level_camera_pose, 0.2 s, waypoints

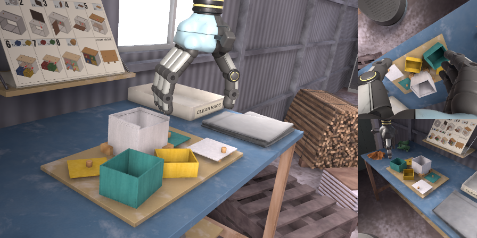R 57 190 682, 0 100 0, -94 0 -34, 128, tips 0 -78 176, 30 74 178, 0 74 178, -30 74 178. Camera 1246, 3 33 94, 100 -10 0
R514547420500600500406500466128t500500500i500500500m500500500r500500500

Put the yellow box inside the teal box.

R516554423499600500400499492127t500498500i500498500m500498500r500498500
